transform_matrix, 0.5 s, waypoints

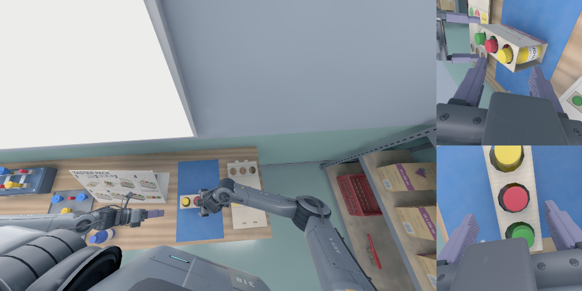R 187 101 146, -11 33 -94, 94 34 1, 94. L 90 280 196, 26 -72 -64, -18 62 -77, 60. Base. Head 15 69. Camera 214 15 970, 35 10 -93, 27 -96 0
right matrix: -0.318 0.942 -0.111 0.187 0.883 0.337 0.327 0.101 0.345 0.006 -0.939 0.146; gripper: 0.094
left matrix: -0.949 -0.183 0.258 0.090 -0.315 0.615 -0.723 0.280 -0.026 -0.767 -0.641 0.196; gripper: 0.060
base: 0.000 0.000 0.000
head: 0.269 1.201

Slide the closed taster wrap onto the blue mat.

right matrix: -0.318 0.941 -0.114 0.128 0.884 0.338 0.324 0.026 0.343 0.002 -0.939 0.196
left matrix: -0.949 -0.183 0.257 0.089 -0.314 0.613 -0.724 0.279 -0.026 -0.768 -0.640 0.197
head: 0.271 1.200
